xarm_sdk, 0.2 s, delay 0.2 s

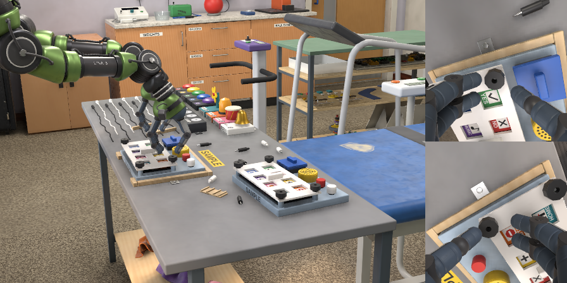R 541 -116 890, -7 1 -100, -91 41 7, 31, tips 0 -24 146, 12 24 146, -12 24 147. L 552 113 891, -8 3 -100, 92 -39 -8, 31, tips 0 24 145, 12 -24 147, -12 -24 146. Base. Camera 196 -1605 1387, 29 91 -30, 95 -31 -3
right.set_servo_cartesian([540.6, -116.4, 890.4, 176.3, -0.8, -114.2])
right.set_gripper_position(208)
right.move_thumb(0.0, -24.1, 145.5)
right.move_index(11.5, 24.0, 146.5)
right.move_middle(-11.5, 23.7, 146.7)
left.set_servo_cartesian([552.1, 113.5, 890.8, -175.3, 0.1, 67.1])
left.set_gripper_position(208)
left.move_thumb(0.0, 24.3, 145.4)
left.move_index(11.5, -23.7, 146.9)
left.move_middle(-11.5, -23.7, 146.4)
base.move(0.0, 0.0, 0.0)

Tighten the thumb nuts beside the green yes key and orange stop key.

right.set_servo_cartesian([551.7, -117.5, 890.9, 175.4, -0.1, -88.2])
right.set_gripper_position(212)
right.move_thumb(0.0, -25.1, 145.5)
right.move_index(11.5, 24.1, 146.7)
right.move_middle(-11.5, 23.3, 146.6)
left.set_servo_cartesian([551.4, 113.7, 890.5, -175.2, 0.1, 67.1])
left.set_gripper_position(210)
left.move_thumb(0.0, 24.1, 145.6)
left.move_index(11.5, -23.9, 147.0)
left.move_middle(-11.5, -24.0, 146.4)
